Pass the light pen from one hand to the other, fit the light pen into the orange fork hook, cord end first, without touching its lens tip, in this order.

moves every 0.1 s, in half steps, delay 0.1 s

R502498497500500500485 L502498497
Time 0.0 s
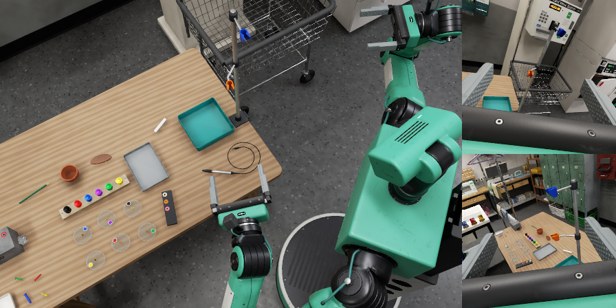C565 R583735447400507498498505600110e636815487 L494744349485507599597480516110e488808233

R491510498500496497500
R477528500499492492478
R457550500498486483500 L501500498
R439570501497480475485
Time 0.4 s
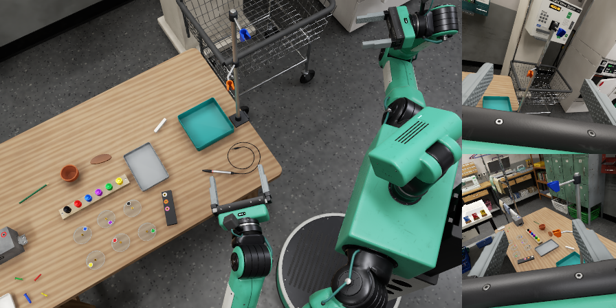C565 R578741447401514492493506600081e635819485 L494744349485507599597480516110e488808233

R430582499496478472500
R428588498496480472486
R432588496496482472500
R434588494498482473485
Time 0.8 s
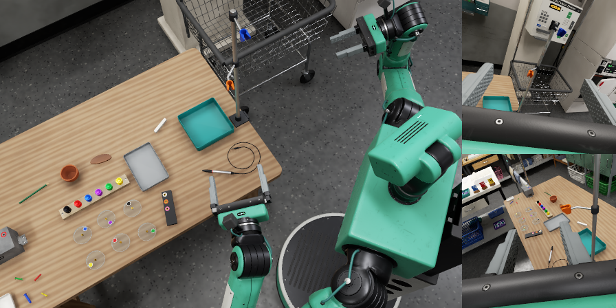C565 R562759447408533477480511597051e635828479 L494745349485507599597480516110e488808233

R434588494500484474500
R433590491498488476500
R435590490498490476500
R436590488500490477500
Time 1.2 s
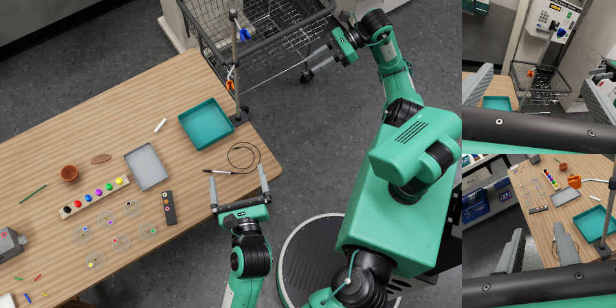C565 R547779445419548467472517594036e638831477 L494745349485507599597480516110e488808233

R439590488502492478500
R440590486503496480500
R438590485502498481500
R439590483502498481500
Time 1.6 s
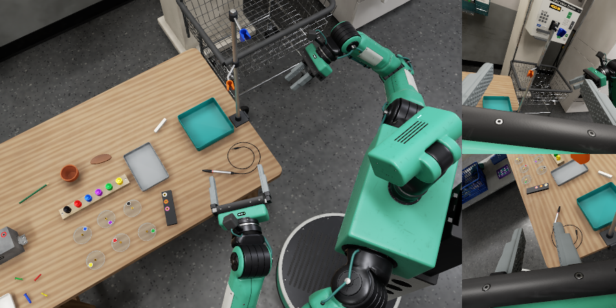C565 R534798442429560464470521593036e637829478 L494744349485507599597480516110e488808233

R441590482503500482500
R442590480504502485500e459512501
R443590479505502486500e449526491
R444590477505504486500e445532485
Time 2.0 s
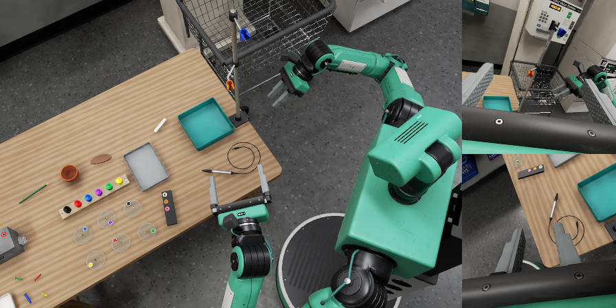C565 R521818438437569465472522594036e630831479 L494745349485507599597480516110e488808233

R444590477505506486500e443536481
R444590474507508488500e443540476
R445588473509510489500e443542469
R446588471509510489500
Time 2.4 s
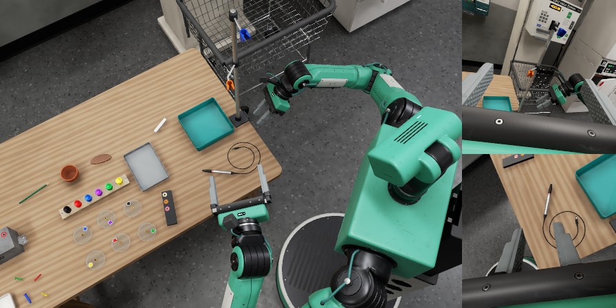C565 R509837432442577471479520596036e618839473 L494744349485507599597480516110e488808233

R448590470507512491500
R448590470509512492500
R449590468511514493500
R451590469511514493500 L503498500
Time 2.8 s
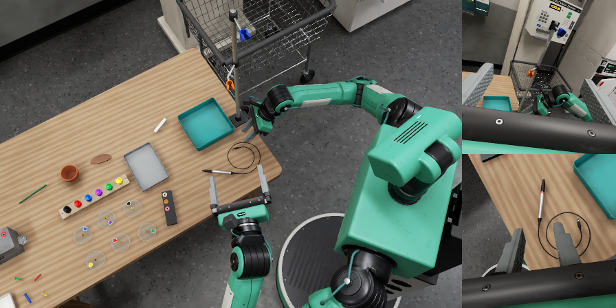C565 R496859424446583482489514598036e608848464 L494745349485507599597480516110e488808233

R453590466511516493500
R451590465512518494500
R453588463514518495500
R454588462514518495500
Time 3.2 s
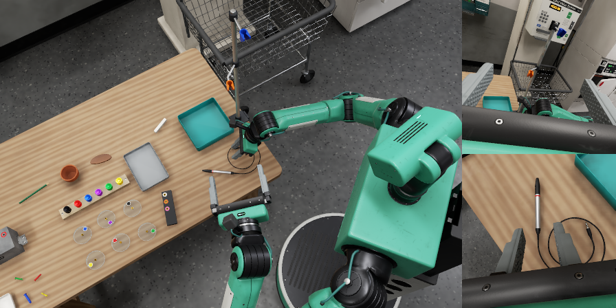C565 R486879416449586496502506600036e599856453 L494744349485507599597480516110e488808233

R462576468512516497500
R471558475510514497500
R483534487506510499500e476504482
R494512495
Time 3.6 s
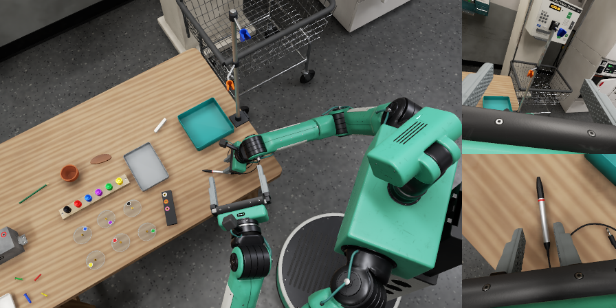C565 R480890411451587505510500599036e592859444 L494744348485507599597480516110e488808233

hold
hold
hold
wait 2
R503498502
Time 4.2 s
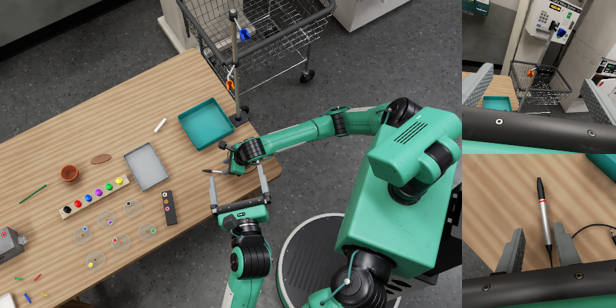C565 R480890411451587505510500599036e592859444 L494745348485507599597480516110e488808233

hold
hold
R503500500500500500491
R505514504
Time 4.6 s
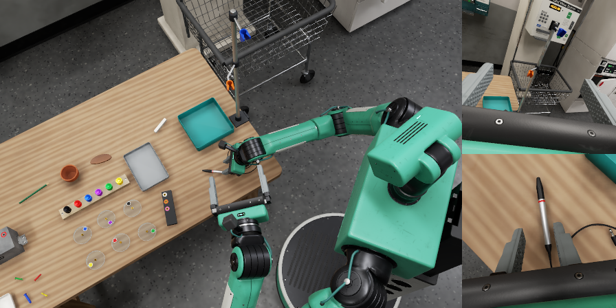C565 R480890411451587505510500599027e592859444 L494745348485507599597480516110e488808233

R506532505
R509548507
R509556507500502500500e513504500
R508550506e508498506
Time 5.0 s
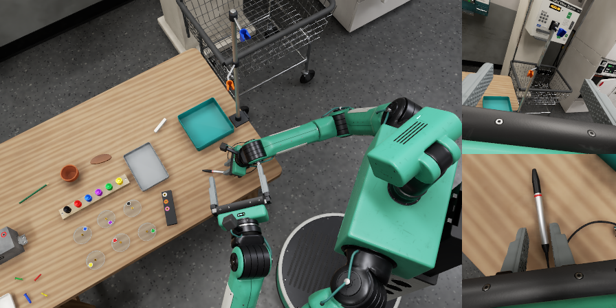C565 R481900413451587506511500599027e595860444 L494744348485507599597480516110e488808233

R505538504e501496508
R503526502e498496506
R503518500e498498503
hold
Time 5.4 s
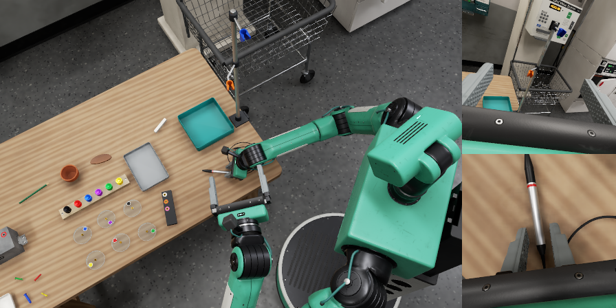C565 R482906413451587506512500599027e596859445 L494744348485507599597480516110e488808233

hold
R501498498500500500473
hold
hold
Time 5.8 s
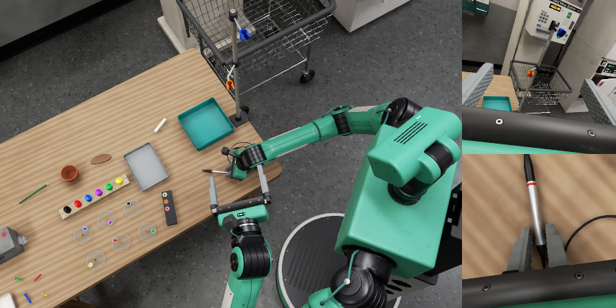C565 R482907413451587506512500599011e595859445 L494744348485507599597480516110e488808233

hold
hold
R502498501
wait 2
R503476500 L503504510497502500487
R503452500499500502500 L504510521494504501474
R503430500495496509500 L504516534490508500500
